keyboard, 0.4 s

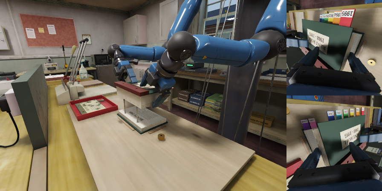R -68 152 632, 38 75 -54, 42 -66 -62, 94. L 20 154 505, -37 76 54, 43 66 -62, 94. Base. Camera 321, -1 30 95, 100 3 0

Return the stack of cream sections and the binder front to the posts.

R> a4 f1 w1 L> a2 f1 w2
